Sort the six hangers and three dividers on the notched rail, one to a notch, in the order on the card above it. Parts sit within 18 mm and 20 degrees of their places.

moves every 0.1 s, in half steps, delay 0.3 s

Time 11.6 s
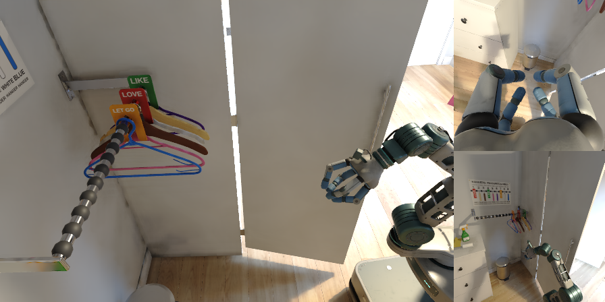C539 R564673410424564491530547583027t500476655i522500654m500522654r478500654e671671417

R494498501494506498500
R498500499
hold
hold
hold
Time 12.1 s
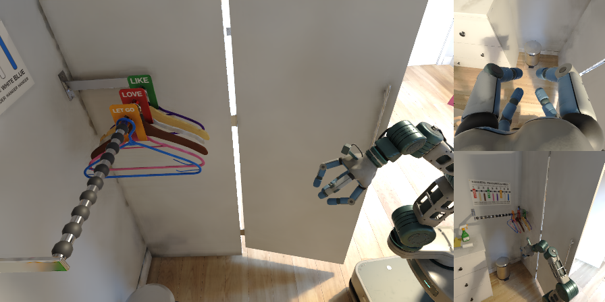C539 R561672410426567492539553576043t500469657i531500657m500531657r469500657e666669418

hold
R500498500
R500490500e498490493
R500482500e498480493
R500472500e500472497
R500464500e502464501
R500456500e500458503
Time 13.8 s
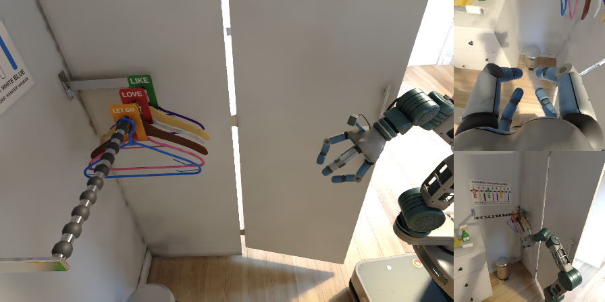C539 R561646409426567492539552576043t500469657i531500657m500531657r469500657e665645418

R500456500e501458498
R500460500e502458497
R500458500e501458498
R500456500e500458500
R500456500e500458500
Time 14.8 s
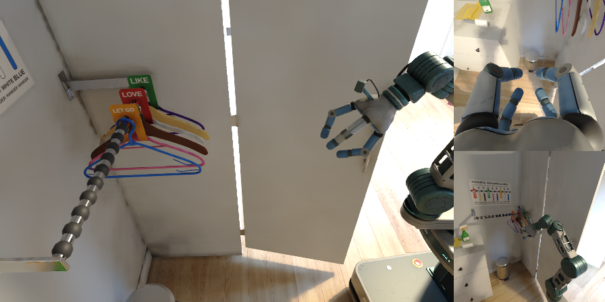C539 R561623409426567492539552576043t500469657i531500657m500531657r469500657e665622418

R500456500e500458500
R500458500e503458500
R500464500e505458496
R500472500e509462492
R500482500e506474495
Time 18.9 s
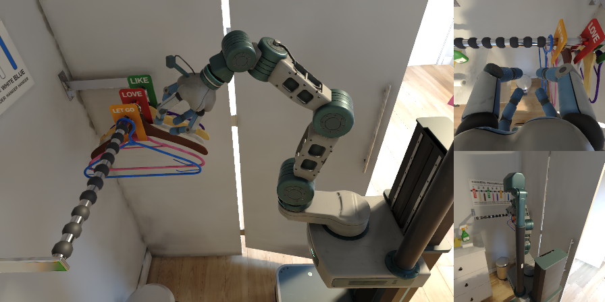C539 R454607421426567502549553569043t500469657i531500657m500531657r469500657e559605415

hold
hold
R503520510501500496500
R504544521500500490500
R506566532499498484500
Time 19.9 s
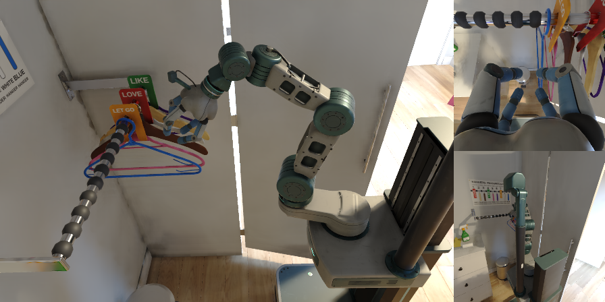C539 R455626430435576501555546570043t500469657i531500657m500531657r469500657e560605417

R506568532499498484500
R506548522501500488500e485496496
R503524512500500493500e490498493
hold
hold
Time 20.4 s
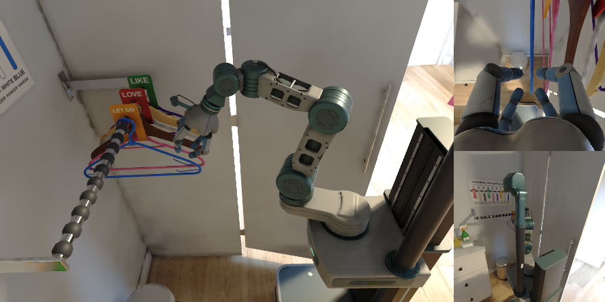C539 R457646439448585500561537570043t500469657i531500657m500531657r469500657e557605417

hold
hold
hold
R498500499
hold
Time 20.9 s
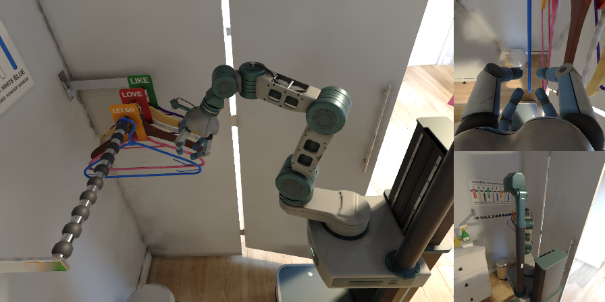C539 R457647440449586500561536570043t500469657i531500657m500531657r469500657e556604417

hold
hold
R492514501t500505500i495500500m500495500r505500500
R482532501
R476540499t500505500i495500500m500495500r505500500
R476540499t500505500i495500500m500495500r505500500
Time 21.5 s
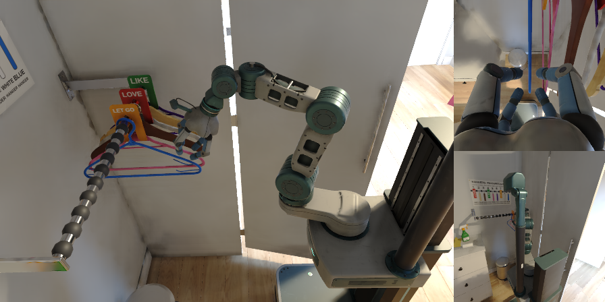C539 R457647439449586500561536570043t500469657i531500658m500531658r469500657e556604417

R480536500t500505500i495500500m500495500r505500500
R483530500t500505500i495500500m500495500r505500500
R490516500t500505500i495500500m500495500r505500500
Rt500505500i495500500m500495500r505500500
Rt500505500i495500500m500495500r505500500
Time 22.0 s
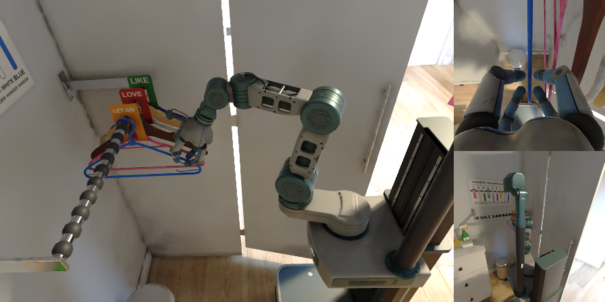C539 R451657440449586500561536570026t500478657i523500658m500523658r477500658e552604416

Rt500505500i495500500m500495500r505500500
Rt500505500i495500500m500495500r505500500
Rt500505500i495500500m500495500r505500500
Rt500505500i494500500m500495500r505500500
Rt500500499i500500499m500497500r506500500
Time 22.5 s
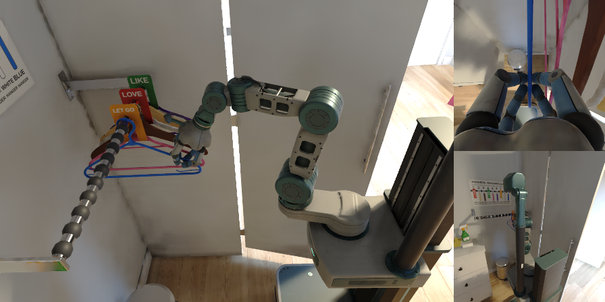C539 R450659440449586500561536570011t500486658i516500658m500516658r484500658e551604416

Rt500503499i497500499m500497499r503500499
Rt500509495i487500493m500487493r512500493
Rt500516491i477500486m500478486r520500486
Rt500519489i472500482m500473482r526500482
Rt500518489i474500483
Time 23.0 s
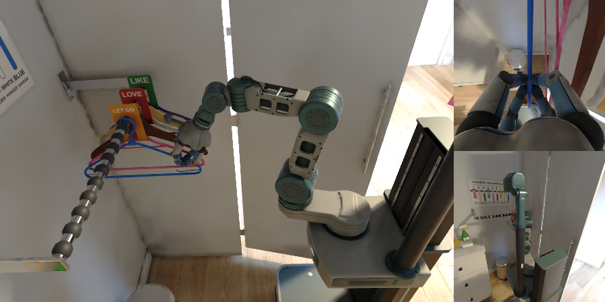C539 R450659440449586500561536570004t500489658i513500658m500512658r489500658e551604416

hold
R500498500
R506484499
R512470497m500476484
R522462497
R532460497
R546462495
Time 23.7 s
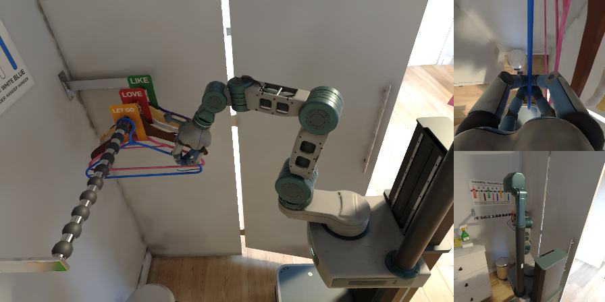C539 R451657439449586500561536570001t500490657i511500657m500510657r490500657e553604416

R556466489
R548476469
R532486447
R513494442
R502500454
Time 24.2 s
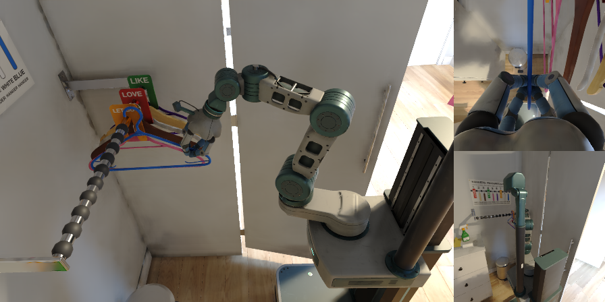C539 R462647437448586501561536570001t500490657i511500657m500510657r490500657e562606414

R498500476
hold
hold
hold
hold
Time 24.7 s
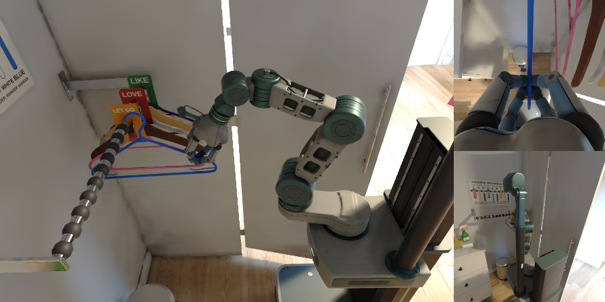C539 R465646426449586500561536570001t500490657i511500657m500510657r490500657e565608410

R480510500500500503500t500518488i476500484
R460518500501498506500
R451526498
R453530500502500504500
R460532500
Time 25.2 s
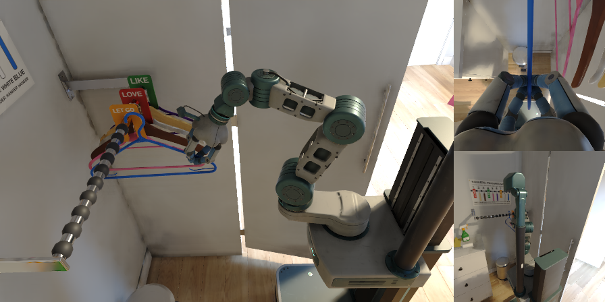C539 R462647426448585500561537570001t500490657i511500657m500510657r490500657e562607410

R467534500
R477532500
R487528500
R496516499
R500506500
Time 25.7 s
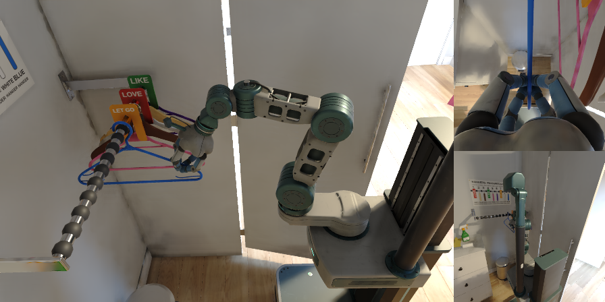C539 R451655427446584501560537571001t500490656i511500657m500510657r490500657e555604410

hold
hold
Rt500514492i482500489m500482489r519500488
R500502500t500505498i494500497m500494497r507500497
Rt500499500i501500500m500501500r499500500
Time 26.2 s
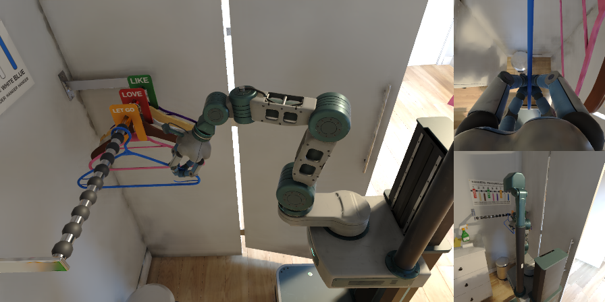C539 R450658426446584501560537571001t500490656i511500657m500510657r490500657e555604409

R500502500t500497500i503500500m500503500r497500500
R500502500t500496499i504500499m500504499r495500499
R502498501t500483499i517500499m500518499r482500499
R510482500t500478500i520500500m500521500r479500500
R523462500t500486501i513500501m500514501r486500501
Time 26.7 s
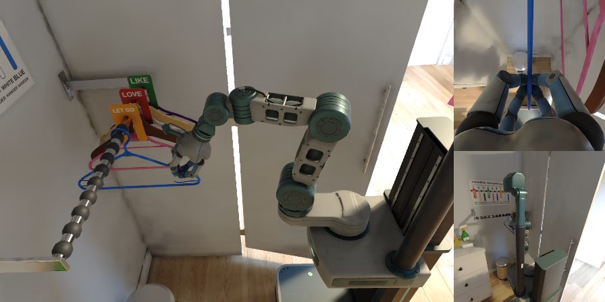C539 R450659426446584501560537571008t500487657i514500657m500513657r487500657e555604409

R533442502t500496501m500505501r495500501
R534430505
R517430510498500509500i499500500
R497436518498498519500t500501500
R477436528498498529500
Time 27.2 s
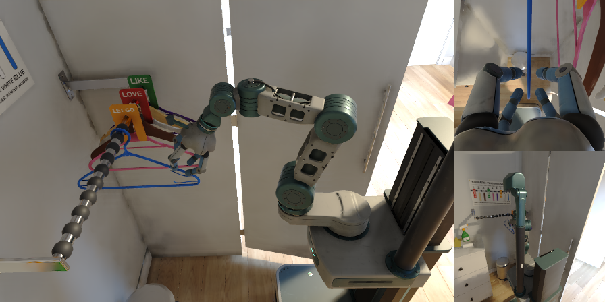C539 R456648427446584501560538571043t500468657i531500658m500531658r469500658e560606410

R462432534499500534500
R455430536500500537500
R455432536500500537500
R457432538500500537500
R457432538500500537500
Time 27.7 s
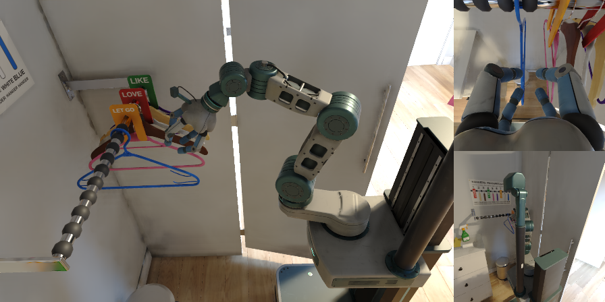C539 R449629434426567501548552571042t500469657i530500658m500531658r469500658e562606414

R458434536498500536500
R462440531499500534500
R469454524500500527500
R478466519500502520500
R490482510
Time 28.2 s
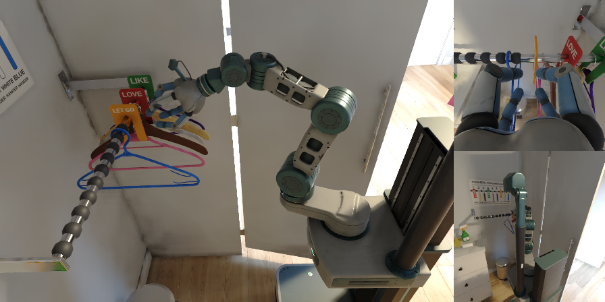C539 R438611443409541500529565571042t500469657i530500658m500531658r469500658e559605419

hold
R500500500
hold
hold
hold
R483506500t500505500i495500500m500495500r505500500
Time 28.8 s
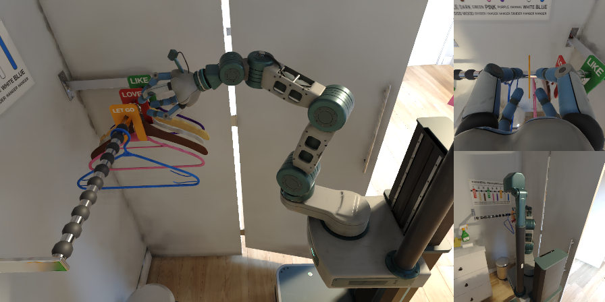C539 R435606446406533501524567570042t500469657i530500658m500531658r469500658e559605420

R463512500
R453516500t500505500i495500500m500495500r506500500
R456516499t500505500i495500500m500495500r506500500
R461514498t500505500i495500500m500495500r506500500
R467512500t500505500i495500500m500495500r506500500
R480506500t500505500i495500500m500495500r506500500
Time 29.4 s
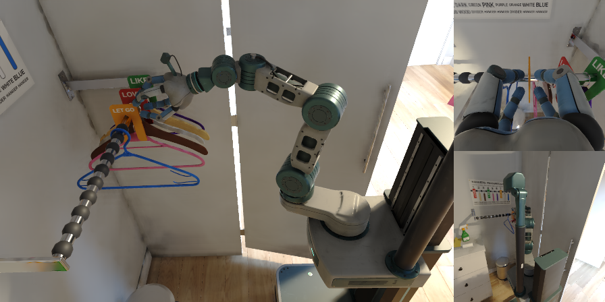C539 R427609446406533501524567570032t500475658i525500658m500526658r475500658e552603421

Rt500505500i495500500m500495500r506500500
Rt500505500i495500500m500495500r506500500
Rt500505500i495500500m500494500r506500500
Rt500505500i495500500m500494500r506500500
Rt500503499i495500498m500495498r505500498
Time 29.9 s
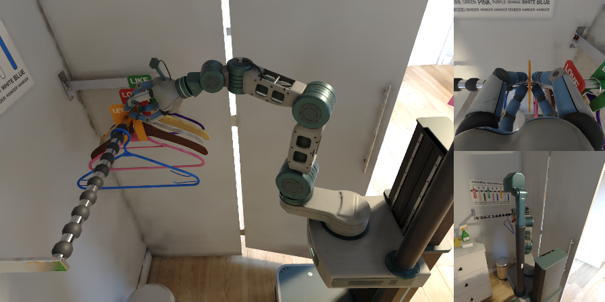C539 R422611446406533501524567570016t500483658i518500658m500518658r484500658e549603422

Rt500508495i485500492m500486492r514500492
Rt500514490i477500485m500477485r523500484
Rt500516490i475500484m500475484r525500483
Rt500514492m500477485
Ri477500485
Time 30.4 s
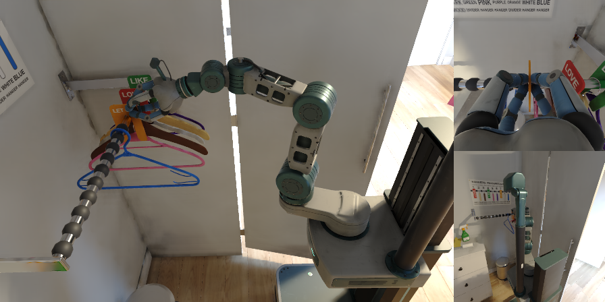C539 R422611446406533501524567570008t500487657i514500657m500514658r488500658e549603422

hold
R500496500
R502476501
R502450501
R500422500
R498402499
R499392494
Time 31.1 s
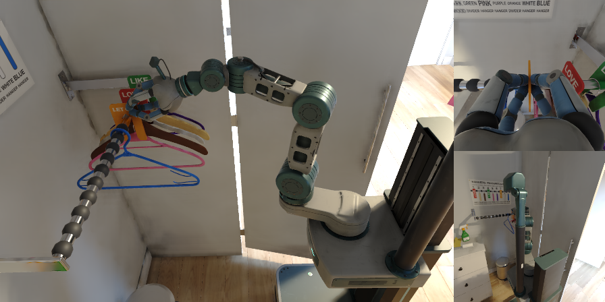C539 R422608446406533501524567570006t500488656i513500657m500514657r488500657e548603423

R501396486
R501430448
R498466409500498503500
R497488383
R500498383e515498406
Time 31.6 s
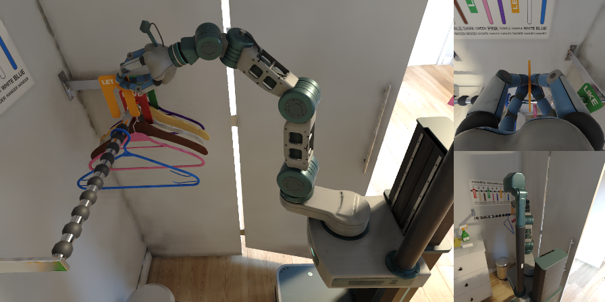C539 R422583444406534501525567570006t500488656i513500657m500514657r488500657e537603429

R501502391
R502502397
R503502420
R501500446
R500500473
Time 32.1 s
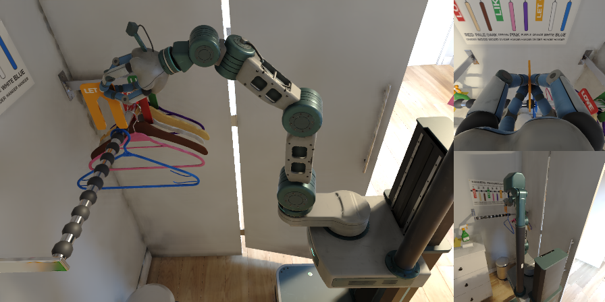C539 R421581415405533500523567571006t500488656i513500657m500514657r488500657e540603408

hold
R500500500
hold
hold
hold
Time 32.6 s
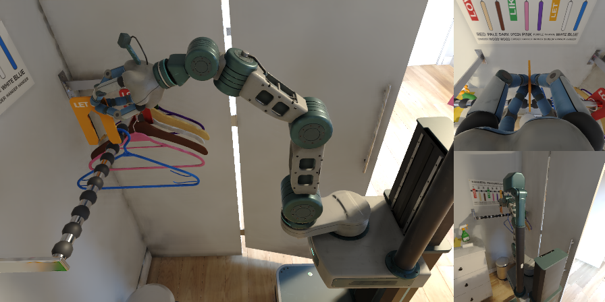C539 R421581405405533501523567571006t500488656i513500657m500514657r488500657e541603402

R502516501499502502500
R500534500499502504500
R501544498
R500550500
R499558502
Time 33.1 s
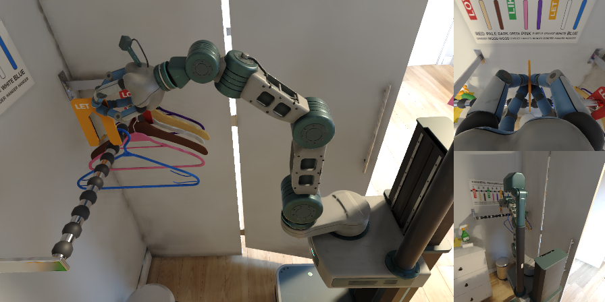C539 R421585405405531501523567570006t500488656i513500657m500514657r488500657e544603401

R500566500
R501570498
R500570500
R500558500
R502542501
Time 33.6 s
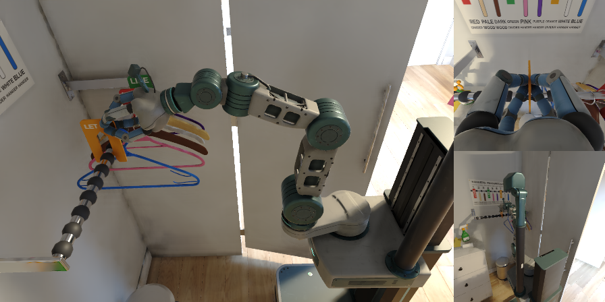C539 R421601404405530501523568570006t500488656i513500657m500514657r488500657e552603400

R502522501
hold
hold
R500500500
Rt500510495i482500490m500482489r519500489
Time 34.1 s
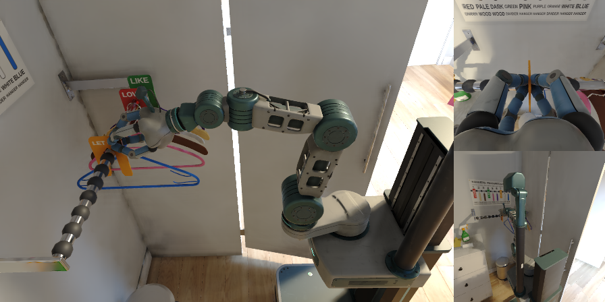C539 R421610405405531501523568570006t500488656i513500657m500514657r488500657e554604400

Rt500503499i494500497m500494497r507500497
R500502500t500499500i501500500m500501500r499500500
Rt500497500i503500500m500503500r497500500
R500502500t500495499i504500499m500504499r495500499
R500502500t500483500i516500499m500516499r482500499
R500502500t500482501i517500500m500517500r481500500
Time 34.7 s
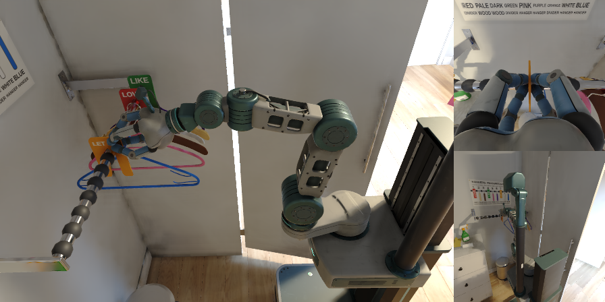C539 R421610405405531501523567570011t500486657i516500657m500516657r486500658e554604400

R500502500t500490501i511500501m500511501r488500500
R503502500i503500501m500503501r497500501
R520494500r501500500
R542484501r501500500e536508489
R564478505
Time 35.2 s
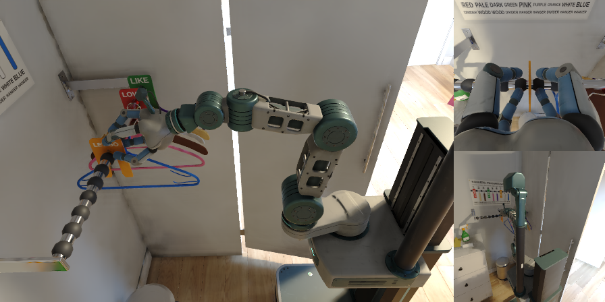C539 R421611404405531501523567570044t500469657i531500657m500532657r469500657e554604400

R570480510500500497500
R554498531500502487500
R532522551498500476500
R512542571500500467500
R505554586500500463500
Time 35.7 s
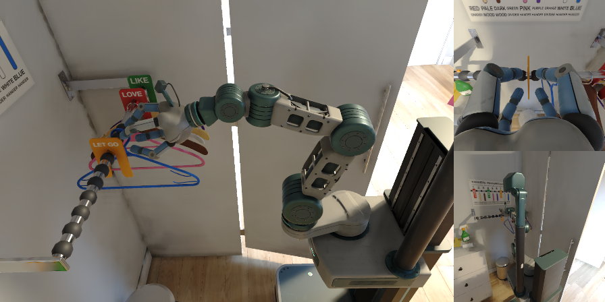C539 R436608407406533502525567570042t500469657i531500658m500531658r469500657e565607399

R503558590500498463500
R504560588500498463500
R503560590498500463500
R503558587499500464500
R502556584499498464500
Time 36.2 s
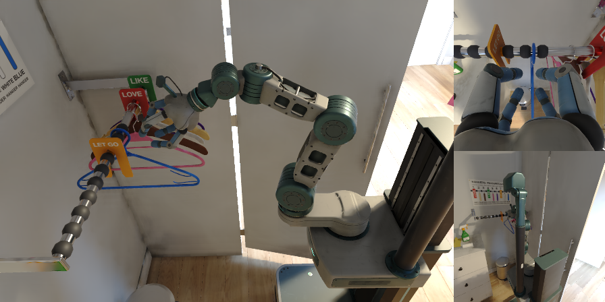C539 R439622428421561501544556570042t500469657i531500658m500531658r469500657e555605410

R503552577500498467500
R502542561499500474500
R502530541500500483500
R500514520
R500504507500500497500
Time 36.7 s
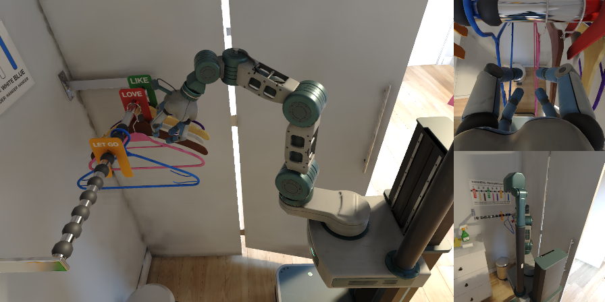C539 R440636449442582500558541570042t500469657i531500658m500531658r469500657e541603426

hold
hold
R488514499t500504500i495500500m500495500r505500500
R478530499
R473540500t500504500i495500500m500494500r505500500
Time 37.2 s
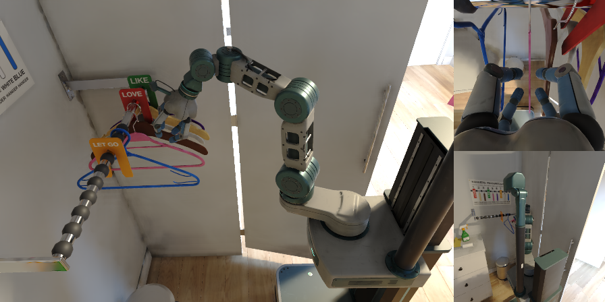C539 R440638452446584500560539570042t500469657i531500658m500531658r469500657e538603429

R474540501t500504500i495500500m500494500r505500500
R477536500t500504500i495500500m500495500r505500500
R480530500t500504500i495500500m500494500r505500500
R490516500t500504500i495500500m500494500r505500500
Rt500505500i495500500m500494500r505500500
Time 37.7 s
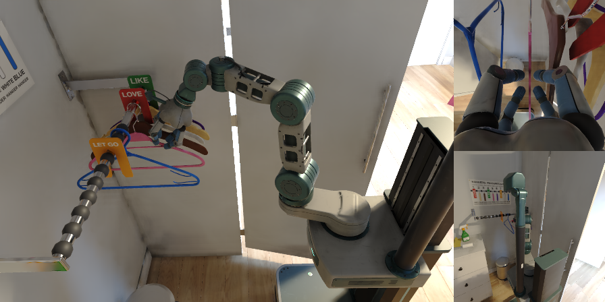C539 R434648452446584500560539570028t500476657i523500658m500523658r477500657e535603427

Rt500505500i494500500m500494500r505500500
Rt500505500i494500500m500494500r505500500
Rt500505500i494500500m500494500r505500500
Rt500505500i494500499m500499499r500500499
Rt500503498i493500496m500492496r507500496
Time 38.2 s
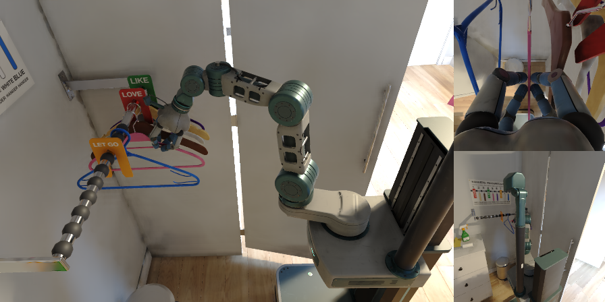C539 R433650452446584500560539570013t500483657i515500658m500515658r483500658e534603427

Rt500509494i484500490m500482489r517500490
Rt500515490i475500483m500473483r526500484
Rt500516490i475500483m500474482r526500484
Rt500515492m500475484
Rt500514492i476500484r524500485
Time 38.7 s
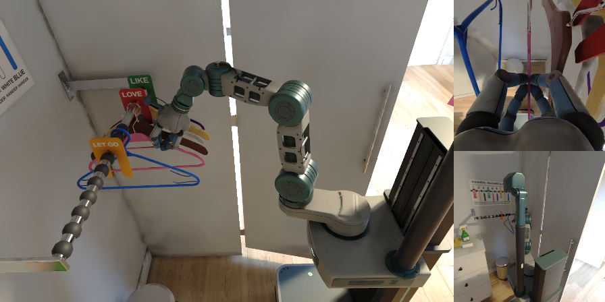C539 R433650452446584500560539570006t500486656i512500657m500512657r486500656e534603427

Rm500475484
hold
R500498500
R505484494
R512470484
R524460478
R534458475
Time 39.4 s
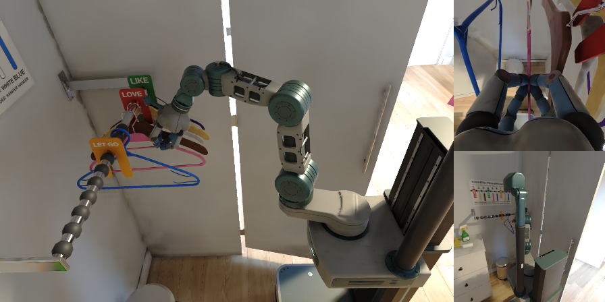C539 R433649451446584500560539570006t500487656i512500657m500511657r487500656e534603426

R549462472
R561466468
R577464470500500500500
R589460474499502502500
R598456479500504503500
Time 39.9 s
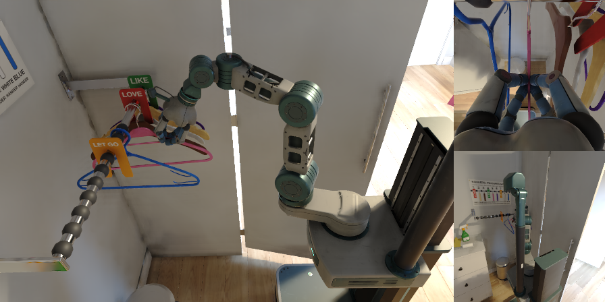C539 R444638444445584501560539570006t500487656i512500657m500511657r487500656e543603423

R602454484500506503500
R602454487499506502500e583514549
R603452489499504502500e588514573
R602450491499502502500e587514580
R600448490499502502500e579514571
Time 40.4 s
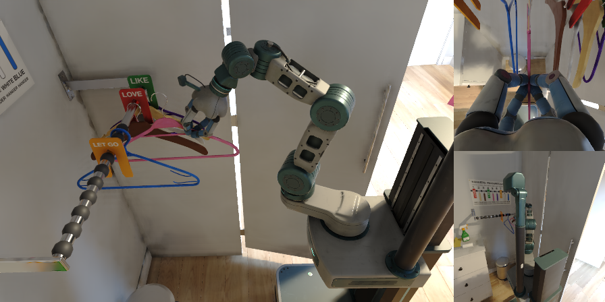C539 R469627438443582504561540568006t500487656i512500657m500511657r487500656e565606424

R598448486499500502500e564518551
R596448479499500502500e546524525
R580458453499492502500e519528502
R559468427500486500500e496526482
R529484404501480498500e479520462
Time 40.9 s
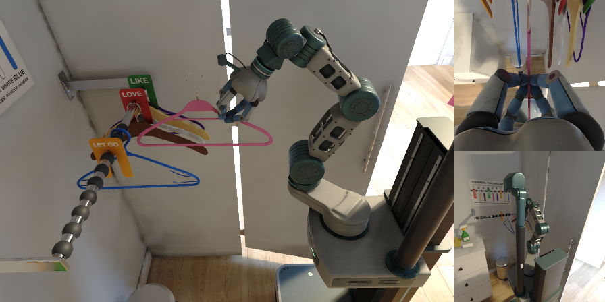C539 R495613435440580504561542567006t500487656i512500657m500511657r487500656e584611438

R505496394501476498500e472512447
R481508391500478497500e475506439
R464516398498484499500e481498431
R445526409498496499500e487494413
R431536421500506497500e487488398
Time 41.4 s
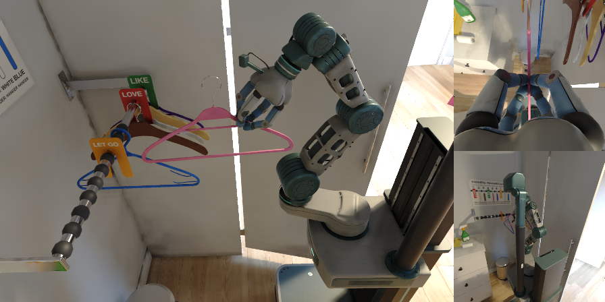C539 R502609411440580494549542576006t500487656i512500657m500511657r487500656e580616427

R420542430500512497500e485482389
R418542439500512497500e482476387
R429536452500510500500e481476398
R443528463500510500500
R448524469499508502500
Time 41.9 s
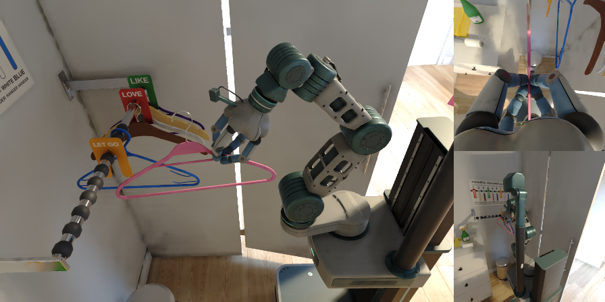C539 R484619391443582497554541574006t500487656i512500657m500511657r487500656e575612400

R440528473500506500500
R422538481500504500500
R408546493500502497500
R402546504
R411542506500500500500
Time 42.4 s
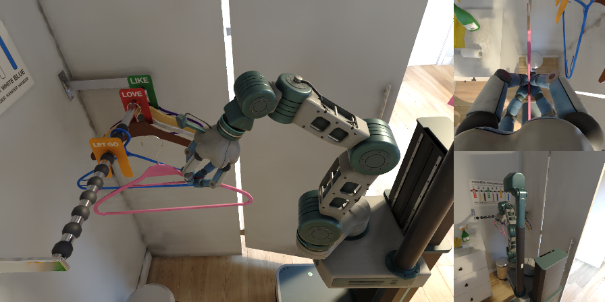C539 R467627382444583500559540570006t500487656i512500657m500511657r487500656e567604377

R433532500502500501500
R457518500
hold
R494500501
hold
